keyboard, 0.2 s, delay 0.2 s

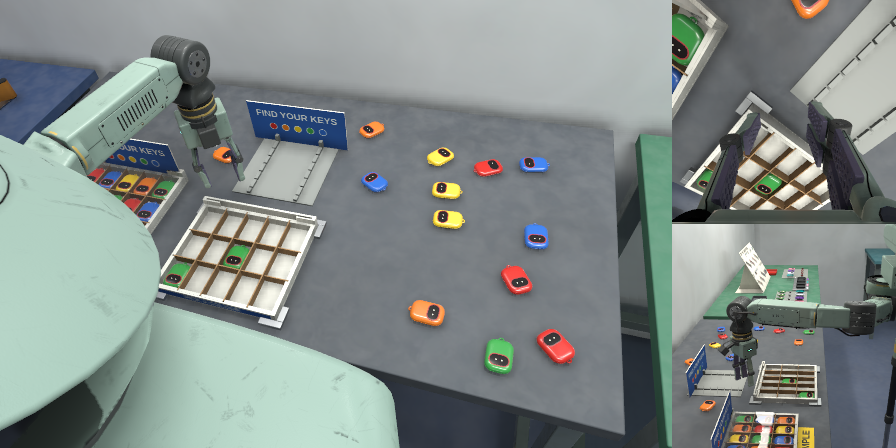R -283 661 721, 1 100 -1, 92 0 39, 52. Base. Camera 736, -7 75 65, 100 9 0

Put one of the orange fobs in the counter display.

> a9 f14 w42 q11
